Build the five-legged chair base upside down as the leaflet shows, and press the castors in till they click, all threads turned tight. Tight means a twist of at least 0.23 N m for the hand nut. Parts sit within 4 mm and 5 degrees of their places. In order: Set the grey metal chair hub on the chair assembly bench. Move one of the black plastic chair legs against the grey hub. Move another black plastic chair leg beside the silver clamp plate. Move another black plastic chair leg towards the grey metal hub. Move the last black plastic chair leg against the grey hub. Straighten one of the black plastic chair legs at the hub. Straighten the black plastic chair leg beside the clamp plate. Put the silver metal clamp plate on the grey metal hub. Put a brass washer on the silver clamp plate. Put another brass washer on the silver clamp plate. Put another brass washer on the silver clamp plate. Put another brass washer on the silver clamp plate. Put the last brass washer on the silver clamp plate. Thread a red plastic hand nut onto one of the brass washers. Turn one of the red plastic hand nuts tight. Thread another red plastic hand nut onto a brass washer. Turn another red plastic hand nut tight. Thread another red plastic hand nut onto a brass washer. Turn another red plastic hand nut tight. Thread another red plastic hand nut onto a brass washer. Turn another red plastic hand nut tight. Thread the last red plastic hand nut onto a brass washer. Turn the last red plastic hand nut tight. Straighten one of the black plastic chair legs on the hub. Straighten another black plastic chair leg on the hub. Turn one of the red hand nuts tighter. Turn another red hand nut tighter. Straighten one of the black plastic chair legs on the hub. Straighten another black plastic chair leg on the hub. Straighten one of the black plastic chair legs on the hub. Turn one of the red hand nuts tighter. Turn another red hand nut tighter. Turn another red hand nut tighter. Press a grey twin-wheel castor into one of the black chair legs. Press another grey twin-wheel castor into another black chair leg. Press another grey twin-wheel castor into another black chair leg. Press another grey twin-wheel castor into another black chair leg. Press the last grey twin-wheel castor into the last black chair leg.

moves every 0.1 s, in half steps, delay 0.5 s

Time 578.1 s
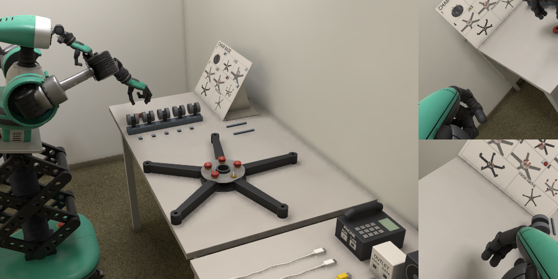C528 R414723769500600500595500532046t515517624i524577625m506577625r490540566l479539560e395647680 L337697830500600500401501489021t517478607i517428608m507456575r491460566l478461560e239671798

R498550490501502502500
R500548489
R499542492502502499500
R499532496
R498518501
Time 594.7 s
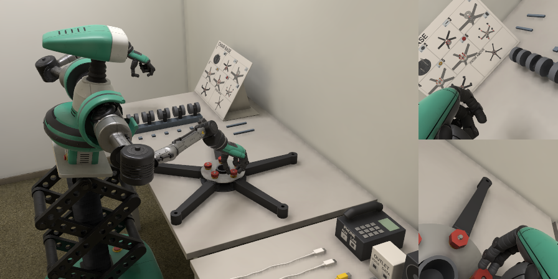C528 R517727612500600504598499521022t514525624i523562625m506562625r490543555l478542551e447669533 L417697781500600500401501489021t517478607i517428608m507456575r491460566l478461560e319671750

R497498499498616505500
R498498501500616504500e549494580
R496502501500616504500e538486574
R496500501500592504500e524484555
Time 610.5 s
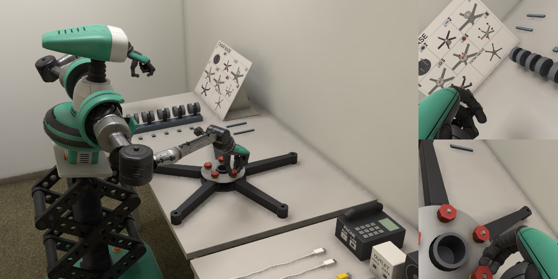C528 R517727611499600500563501577021t515529624i524566625m506564624r490542556l478542551e445670532 L417697781500600500401501489021t517478607i517428608m507456575r491460566l478461560e319671750

R505496502498618501500
R505496502499620503500e590462595
R504498500499622503500e575464594
R504498499499622503500t507524492i498490497
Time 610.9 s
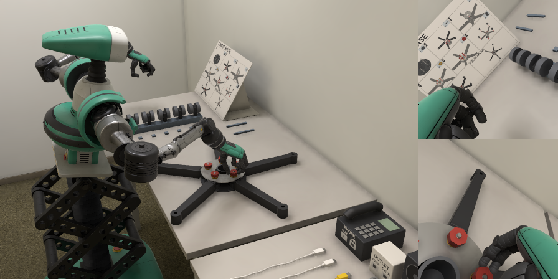C528 R517727611499600500599501511021t515529624i524565625m506564624r490542556l478542551e451668534 L417697781501600501401501489021t517478607i517428608m507456575r491460566l478461560e319671750

R502498499499618503500
R502498499499598503500e531498555
R502500499499578503500e521482546
R502500499499568503500e514474539
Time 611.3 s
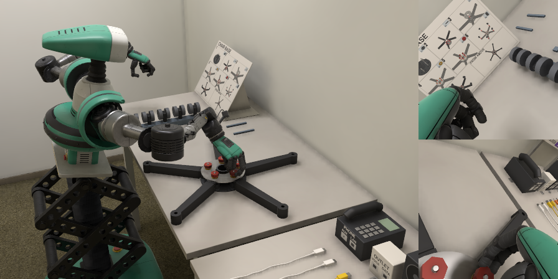C528 R517727612500600501581501442021t513529624i524565625m505565624r490542556l478542551e469660550 L417697781501600501401501489021t517478607i517428608m507456575r491460566l478461560e319672750

R502500499499554503500e509466535
hold
R501500497501508502500
hold
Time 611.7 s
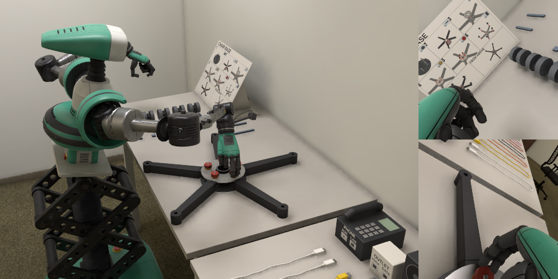C528 R517727612501600501503501400021t513529624i523565625m505565624r490542556l478542551e479659565 L417697781500600500401501489021t517478607i517428608m507456575r491460566l478461560e318671750

hold
Rt504512497i499494499m500495499
Rt501500500i500499500m500499500
Rt500499500i500501500m500501500
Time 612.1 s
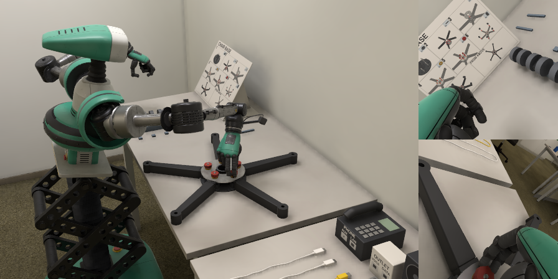C528 R517726612501600500467500406021t513530624i523565625m505565624r490542556l478542551e481653571 L417697781501600500401501489021t517478607i517428608m507456575r491460566l478461560e319672750

Rt500499500i500502500m500502500
R500500500t501499500i500502500m500502500
Rt501498500i500503500m500503500
Rt501494500i500504500m500505500r500500503l500498502
Rt501495500i500503500m501505500r500499504l500499503
Rt501497500m501502500r500497504l501498506
Rr500499505
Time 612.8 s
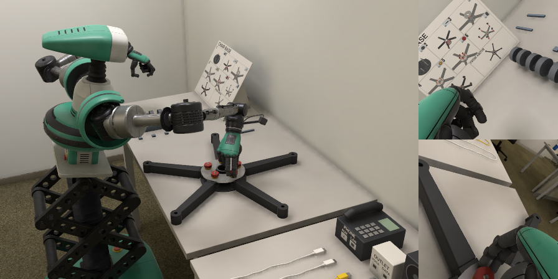C528 R517726612501600501466501406025t513527624i524567625m505566625r490542556l478542551e480653571 L417697781501600500401501489021t517478607i517428608m507456575r491460566l478461560e319672750

R499498498500484500500r500499505l500500503
R499494498500456500500r500501503l500500502e491484486
R499492498500426500500r500500502
R498490501499400498500r500500502
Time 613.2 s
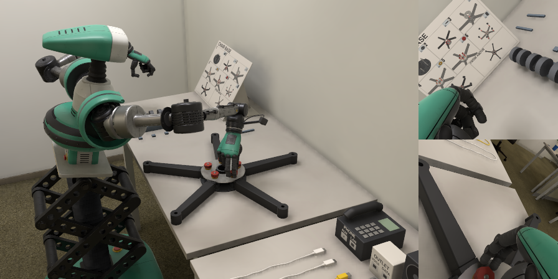C528 R517726612500600501466501406035t514522624i524571625m505572625r490542559l478540553e481653571 L417697781500600500401501489021t517478607i517428608m507456575r491460566l478461560e319672750

R498492501499384498500l501500501e465494438
R499492503499380498500e454510421
R499492503499380498500e443548404
R500492500499380498500e427572395
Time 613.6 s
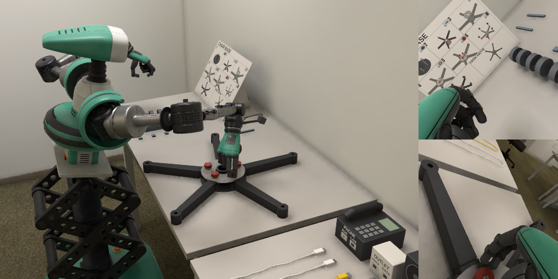C528 R517726611500600501474501403036t514522624i524571625m506572625r490540564l478540558e480652570 L417697781500600500401501489021t517478607i517428608m507456575r491460566l478461560e319671750

R501492497499382496500
R499494498499382496500
R499494498499384498500
R499496496499392498500
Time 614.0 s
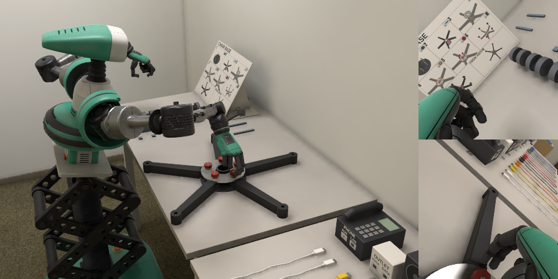C528 R517725611499600501546501411036t514522624i524571625m506572625r490540566l479539559e473651558 L417697781500600500401501489021t517478607i517428608m507456575r491460566l478461560e319671750

R500498496501398497500
R501500497500404500500
R502500499501408502500
R502500499501408502500
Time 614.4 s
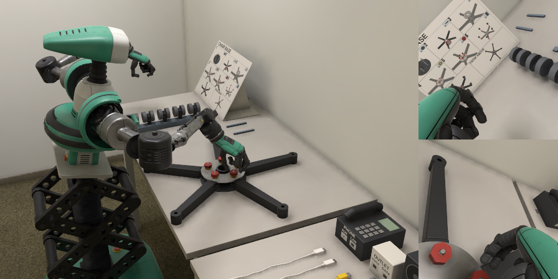C528 R517724612499600499599501489036t514522624i524571625m506572625r490540566l479539559e456665538 L417697781501600500401501489021t517478607i517428608m507456575r491460566l478461560e319672750

R501500497501406502500
R501502497501402502500
R500502500501394504500
R501502502501386504500e578462556
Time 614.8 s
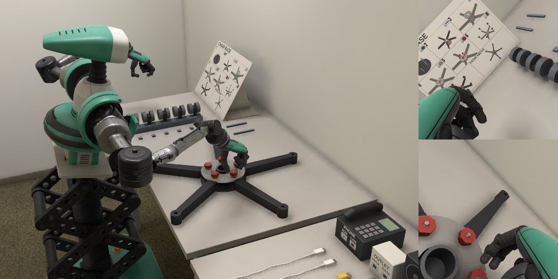C528 R517724612500600498579501561036t514522624i524571625m506572625r490540566l479539559e445671532 L417697781501600500401501489021t517478607i517428608m507456575r491460566l478461560e319672750

R501502502501380502500
R501502502499378503500
R498506501499380503500e579486588
R501504502499380503500
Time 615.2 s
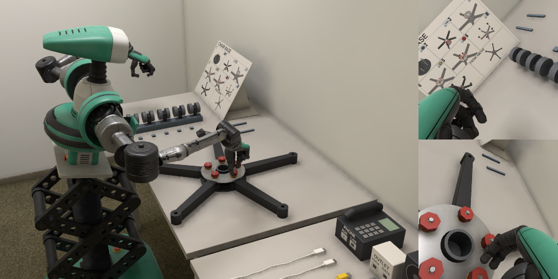C528 R517724611501600498522502597036t514522624i524571625m506572625r490540566l479539559e451668535 L417697781501600500401501489021t517478607i517428608m507456575r491460566l478461560e319672750

R500506500497380503500e555488586
R499506503496378501500e545482582
R501506502498378501500
R500506500498388501500e522490549
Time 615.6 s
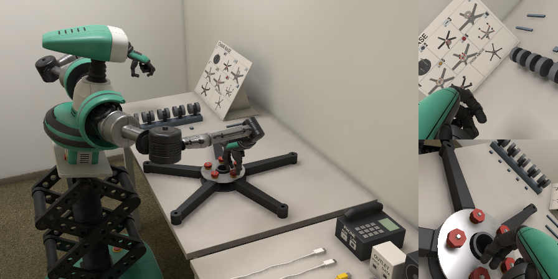C528 R517724611502600500441501581036t514522624i524571625m506572625r490540566l479539559e467662548 L417697781500600500401501489021t517478607i517428608m507456575r491460566l478461560e319672750

R500504500496428501500
hold
hold
hold
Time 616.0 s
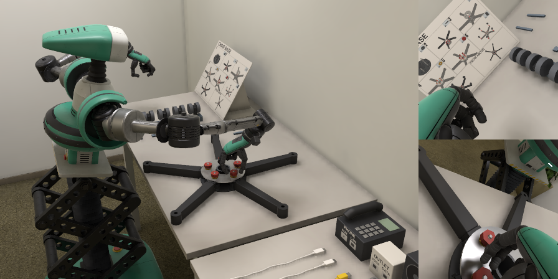C528 R517725611501600501402501518036t514522624i524571625m506572625r490540566l479539559e479659565 L417697781500600500401500489021t517478607i517428608m507456575r491460566l478461560e319671750

Rt501505500i500495500m500496500
R499500503t501510500i500490500m500490500
Rt501504500i500499500m500499500r500500499
R501500502500504500500t501510498i499497499m500497499r500500498l500500498
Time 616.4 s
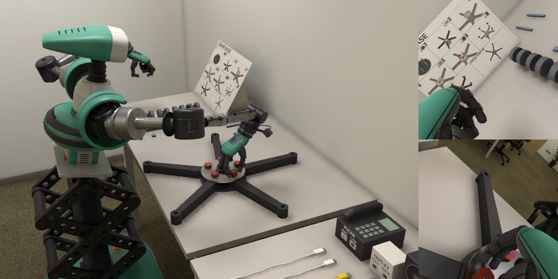C528 R517726611500600500411500454036t514522624i524571625m506572625r490540566l479539559e481658571 L417697781500600500401501489021t517478607i517428608m507456575r491460566l478461560e319672750

R500500500500528500500t501519494i499492497m500494497r500500497
R499500498500558500500t502523492i499489497m500490497r500500497l500500497e494504485
R497500499500590500500r500500497
R497500499500610500500t504523493i498488497m499490497r500500497l501500498e477510449
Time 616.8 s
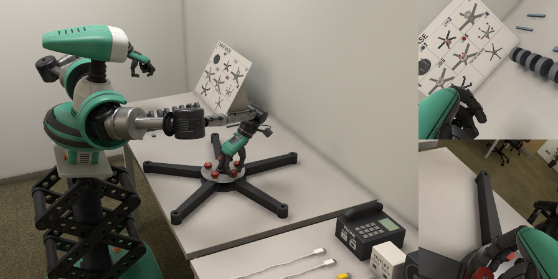C528 R517726612500600500411500454027t515526624i524567625m506568625r490540566l479539559e481658571 L417697781501600500401501489021t517478607i517428608m507456575r491460566l478461560e319672750

R497498499503620501500t503523492r500500497l501501498
R497498499503622501500t504523492r500500497l500501498e451506418
R497498499502622499500l500500498
R498498501502622499500r500501497l500500498
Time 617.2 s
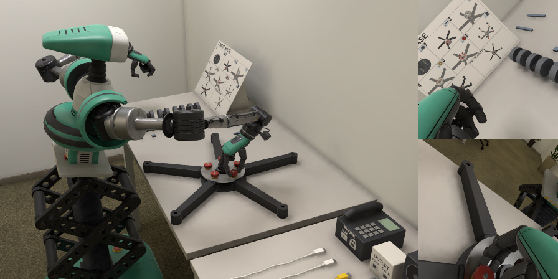C528 R517727612500600499402500481022t514530624i524566625m507566624r490540563l479540557e481659570 L417697781500600500401501489021t517478607i517428608m507456575r491460566l478461560e319672750

R498496501502622499500
R500496500504622499500
R501496502503614497500r499501499l500501499
R501494502503606497500
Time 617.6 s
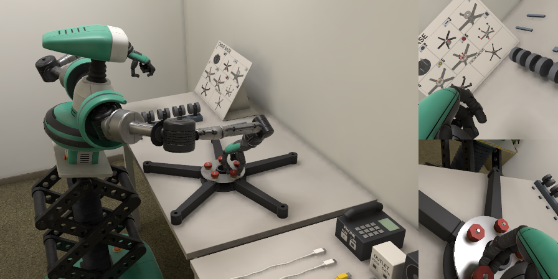C528 R517727612500600499415500553021t515529624i524565625m506565624r490540560l479540554e474661557 L417697781500600500401500489021t517478607i517428608m507456575r491460566l478461560e319671750

R501494502504600499500
R501494502504594499500i498488496r500501499l500501499
R501494504502590499500
R501492504502590499500
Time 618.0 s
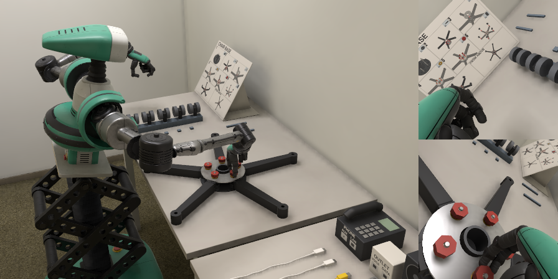C528 R517727611499600499497501600021t515529624i524566625m506565624r490541557l479540552e459665540 L417697781500600500401501489021t517478607i517428608m507456575r491460566l478461560e319671750

R503492503501590497500
R503494503501592497500
R503494503502600499500
R503494503502606499500e577472546
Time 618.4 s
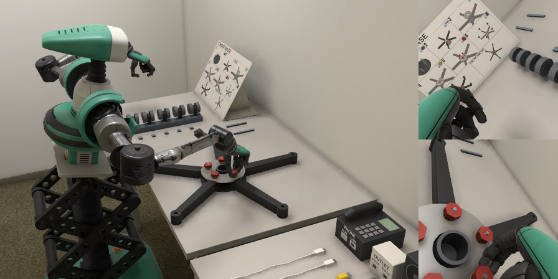C528 R517728611499600500563501578021t516529624i524565625m506564624r490542556l478542551e446670532 L417697781500600500401501489021t517478607i517428608m507456575r491460566l478461560e319671750

R506494504500614500500
R505496502500618500500e600456587
R505498502501622502500
R504498500499622503500e581470598
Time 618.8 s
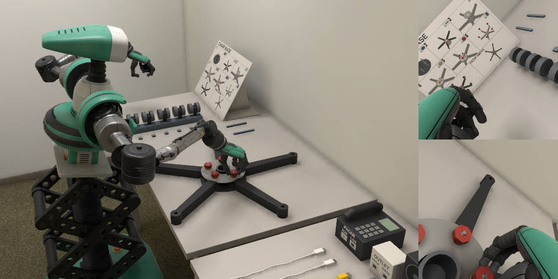C528 R517728611499600500597501523021t515529624i523565625m505564624r490542556l478542551e447669533 L417697781501600501401501489021t517478607i517428608m507456575r491460566l478461560e319671750

R504498500499622503500
R504498499497618503500e551496579
R502498499497592503500e532496558
R502500499499566503500e517482541
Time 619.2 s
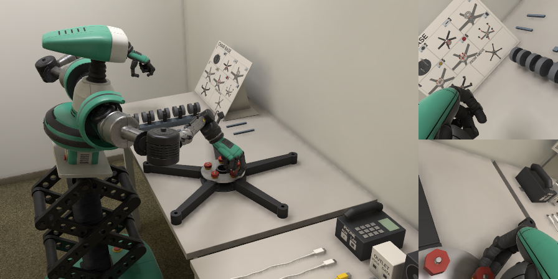C528 R517727612500600502583501444021t514529624i523565625m505564624r490542556l478542551e464663544 L417697781501600501401501489021t517478607i517428608m507456575r491460566l478461560e319672750

R502500499501552502500e512480532
R500500500499548503500t507524491r500501500e510484528
R500502500500544504500e508464533
R500500500499530503500e501456527
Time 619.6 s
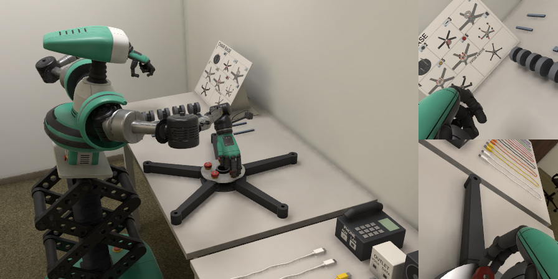C528 R517727612501600500513500401021t513529624i523565625m505565624r490542556l478542551e477660562 L417697781501600501401501489021t517478607i517428608m507456575r491460566l478461560e319672750

hold
R501500497501502502500t505522492i498487496
R501500497
hold
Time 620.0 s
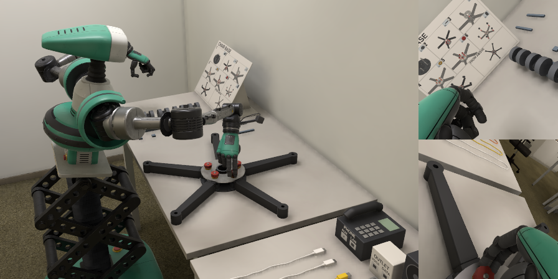C528 R517727612501600500479500402021t514529624i523565625m505565624r490543556l478542551e480657569 L417697781500600500401501489021t517478607i517428608m507456575r491460566l478461560e319671750

Rt503517495i499490497m500493497
Rt501506499i500497499m500498499
Rt500499500i500501500m500501500
Rt500499500m500501500
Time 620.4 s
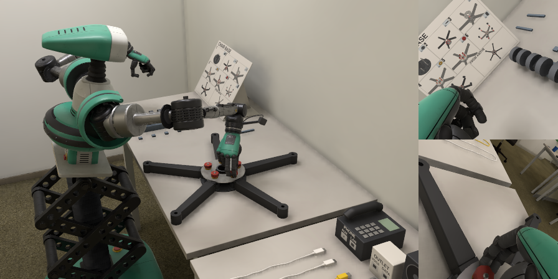C528 R517727612501600500467500406021t515530624i523566625m505565624r490543556l478542551e481651573 L417697781501600500401501489021t517478607i517428608m507456575r491460566l478461560e319671750

Rt500499500i500502500m500502500
Rt501498500i500502500m500502500
Rt501495500i500505500m500505500r500499501l500499501
Rt501495500i500503500m501505501r500500503l500500503
Rm501503501r500499504l500499504
Rt500499500r500497505l501498506
R500498500500496500500r500497504
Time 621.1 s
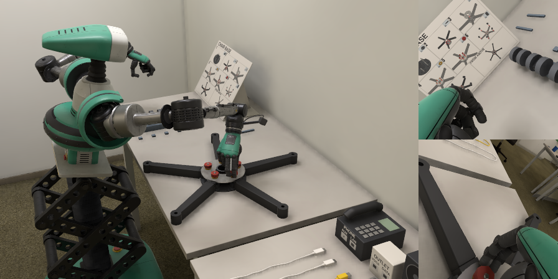C528 R517727612501600500467500406026t514527624i523568625m505567624r490543556l478542551e481651572 L417697781501600500401501489021t517478607i517428608m507456575r491460566l478461560e319671750

R500496500500472500500r500498504l500500502
R499492498500444500500r500500502l500500502
R499488498499414498500r500500502e479480465
R500488500499394498500l501499502e469478450
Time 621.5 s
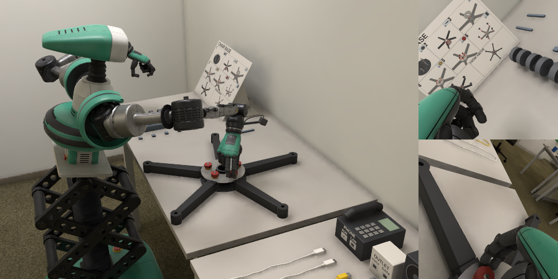C528 R517727612500600500467500406035t515522624i523571625m506572625r490542559l478542554e481651572 L417697781501600500401501489021t517478607i517428608m507456575r491460566l478461560e319671750

R499490503499386498500r500501502e463508428
R499492503499384498500e453544407
R500490500499384498500e438562395
R497496499499386498500e424574398 Le503506503
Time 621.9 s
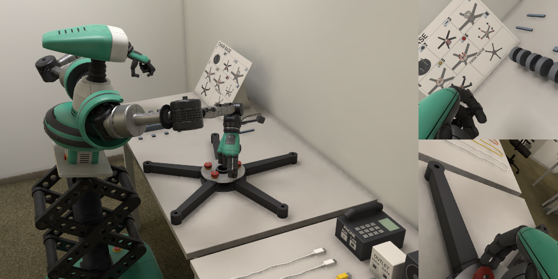C528 R517727612500600500480500402035t515522624i523571625m506572625r490539564l478540558e479650570 L417697781500600500401500489021t517478607i517428608m507456575r491460566l478461560e319671750

R499494498499386498500
R500494496499386496500
R499500496499390498500
R500502496499396498500
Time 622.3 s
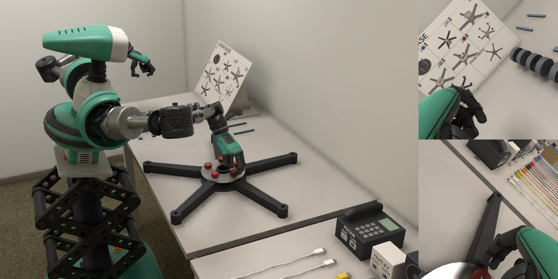C528 R517725612500600500553500415035t515522624i523571625m506572625r490540566l479539560e472652556 L417697782501600500401501489021t517478607i517428608m507456575r491460566l478461560e319672750

R503502497500402500500
R503502497502406499500
R501504497503408501500
R501506497501408502500
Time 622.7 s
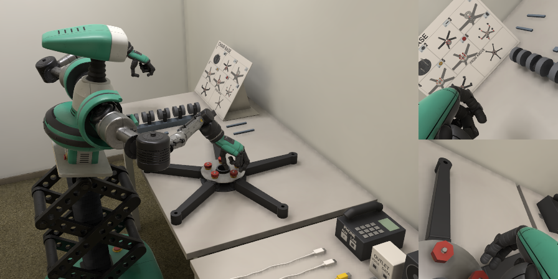C528 R517724612499600499600501494035t515522624i523571625m506572625r490540566l479539560e455665537 L417697781501600500401501489021t517478607i517428608m507456575r491460566l478461560e319672750

R502506499501408502500
R502508499501404502500
R500510500501396502500
R501508502501418502500
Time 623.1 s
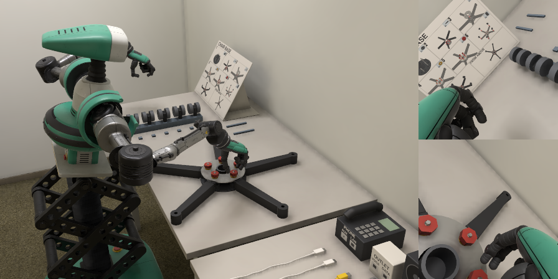C528 R517725612500600499578501563035t515522624i523571625m506572625r490540566l479539560e445670532 L417697781501600500401501489021t517478607i517428608m507456575r491460566l478461560e319672750

R501502502501460502500
R500500500501490502500
hold
Rm500499500
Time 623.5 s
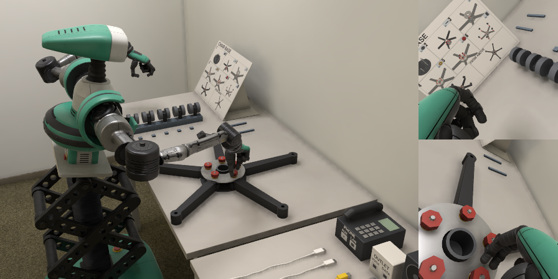C528 R517726611500600499521501598035t515522624i523571625m506572625r490540566l479539560e451667535 L417697781501600500401501489021t517478607i517428608m507456575r491460566l478461560e319672750

Rt500505500i500495500m500494500
R498504501t500510500i500490500m500495500
Ri500496500m500495500
R497502499501502502500t500498500i500495500m500495500
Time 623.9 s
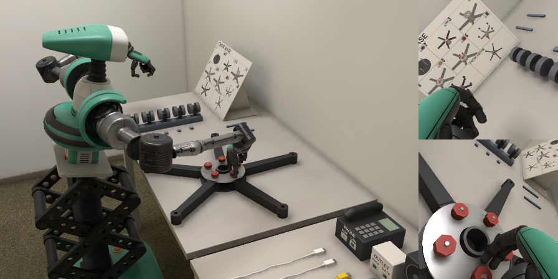C528 R517727612500600500484500599035t515522624i523571625m506572625r490540566l479539560e459665540 L417697781500600500401501489021t517478607i517428608m507456575r491460566l478461560e319672750

R500500500501518502500t500504499i500497499m500498499l500500499
R500500500500544500500t501515496i499492498m500494497r500500497l500500498
R502498499499568498500t502524493i499490497m500491496l501500497
R502498499502584499500t502518495i499493498m500493497r500500497
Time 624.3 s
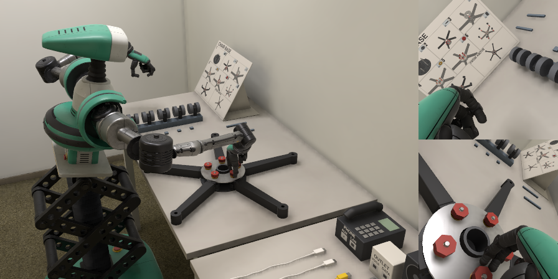C528 R517727612500600500484500599026t515526624i523567625m506567625r490540566l479539560e459666540 L417697781500600500401501489021t517478607i517428608m507456575r491460566l478461560e319672750

R502498499502590499500t503519494i498491497m499492497r500500497l501500497
R503498501502592499500t503521493i498490497m499490496r500500497
R503496501502590499500t503523492i498488496m499489496r500500497l500500498
R503496501502590499500r500500497l500500498
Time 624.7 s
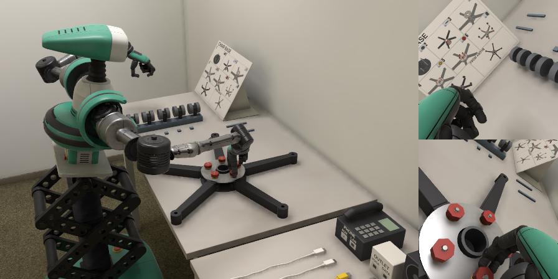C528 R517728612499600500499500600023t515527624i524564625m506565625r490540566l479539559e456666538 L417697781500600500401501489021t517478607i517428608m507456575r491460566l478461560e319672750

R503496501502590499500l500500498
R503496503501594497500r500501497l500501498
R503496503502602499500
R503498503502610499500e579472548
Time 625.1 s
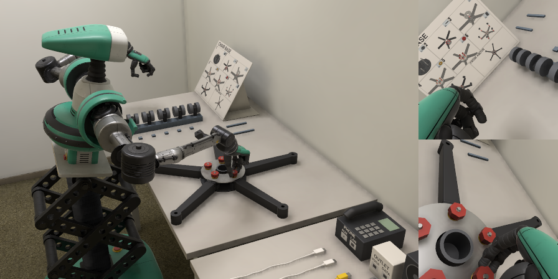C528 R517728612499600500551501586021t515529624i524564625m506565625r490540562l479539556e446669532 L417697781501600500401501489021t517478607i517428608m507456575r491460566l478461560e319672750

R503498503500612500500t503524491r499501499l500501499e596458569
R504498500498614501500 Le497494497
R504500500499614503500
R503500501499614503500t505524492i498490497r500502499l500501499
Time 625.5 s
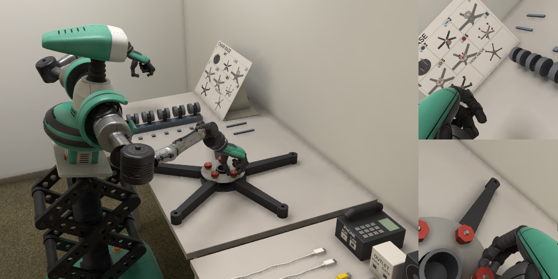C528 R517728612499600501596500529021t515529624i524563625m506565625r491540558l479540553e447669533 L417697781501600500401501489021t517478607i517428608m507456575r491460566l478461560e319672750

R502500499499614503500
R502502499500614504500e551498579
R501504502500612504500e536482570
R499502503500598504500e527474561
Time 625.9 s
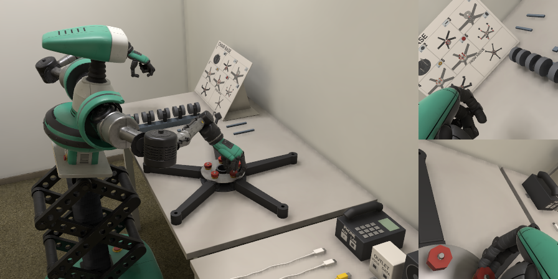C528 R517728612501600502592500461021t513529624i524563625m506565625r490541557l478541552e464663545 L417697781500600501401501489021t517478607i517428608m507456575r491460566l478461560e319672750

R499502503499560503500
hold
Rt506523492m500488495
hold
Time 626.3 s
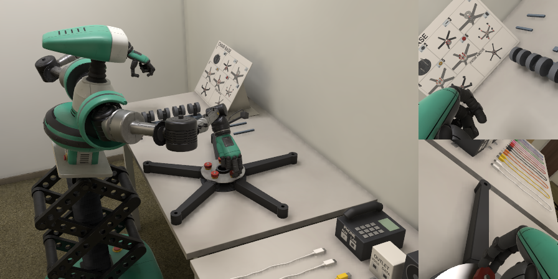C528 R517728612502600501524500403021t513529624i523563625m505565625r490543556l478542551e477661562 L417697781501600501401501489021t517478607i517428608m507456575r491460566l478461560e319671749

Rt504515496i499492498m500492497
Rt500504499i500498499m500498499
Rt499499500i500501500m500501500
Rt500499500i500501500m500501500
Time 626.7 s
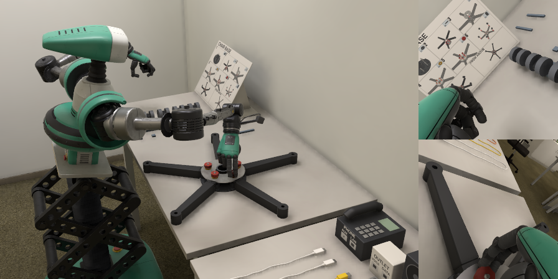C528 R517727612502600499478499402020t514530624i524563625m506566625r490543556l478542551e481657569 L417697781500600500401501489021t517478607i517428608m507456575r491460566l478461560e319671749

R500502500t500498500i499501500m500502500
Rt500498500i499502500m500502500
R500500500501500502500t500493500i500507500m500506500r500499502l500499501
R498500501t501493500i500508500r500497504l501497503
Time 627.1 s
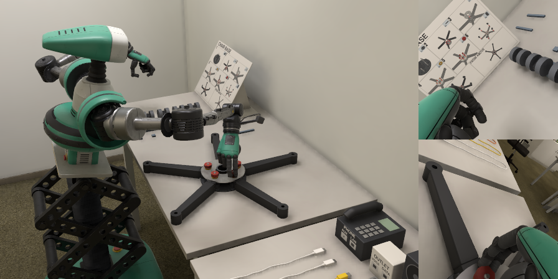C528 R517727612502600499478499402022t514529624i524565625m506567625r490543556l478542551e481657569 L417697781501600500401501489021t517478607i517428608m507456575r491460566l478461560e319671749

Rt501495500i500505500m500502500r500499505l500499504
Rr500499503l500499503
Rr500500502l501499505
Rr500500502
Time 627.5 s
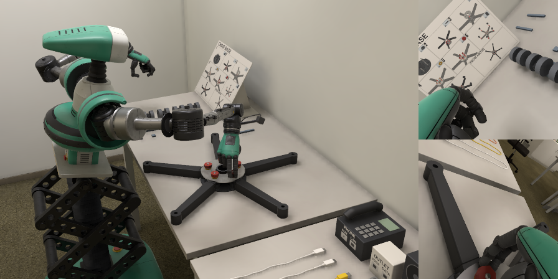C528 R517728612501600499478499402027t513526624i523567625m506570625r490543556l478542551e481658569 L417697781500600500401501489021t517478607i517428608m507456575r491460566l478461560e319671749

R500494500m501500500r500500502l501500504
R500482500r500500502l500500502e496478501
R499466498r500500502e495466504
R499456498t501500500r500500502e493470498
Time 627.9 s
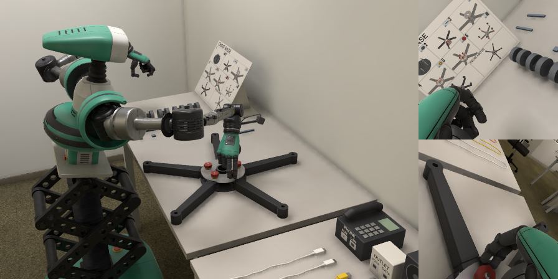C528 R517728612500600499478500402038t514520624i523574625m506573625r490541561l478540555e481658569 L417697781501600500401501489021t517478607i517428608m507456575r491460566l478461560e319671749

R500456500e495476498
R500460500r500499501e492472501
R500468500r500499501e496476506
R500482500e496486501
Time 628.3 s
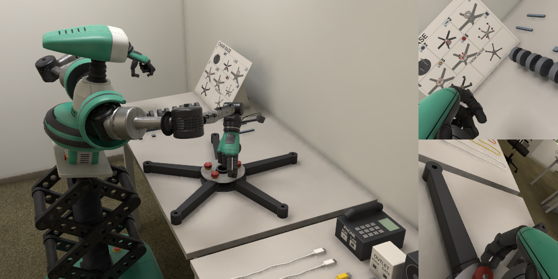C528 R517725612501600500478500402038t514520624i523574625m507573625r490541564l479539559e480656570 L417697781500600500401501489021t517478607i517428608m507456575r491460566l478461560e319671749

Re500492504
hold
hold
R511502524500490500500t500496500i500504500m500505500
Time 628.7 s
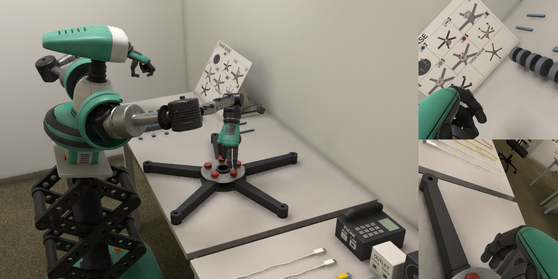C528 R517717612501600500478500402038t515520624i523574625m507573625r490540565l479539560e479650569 L417697781500600500401501489021t517478607i517428608m507456575r491460566l478461560e319671749

R525502550500480500500t500493500i500507500m500507500
R539504577500472500500
R546504592500466500500
R549506599500462500500
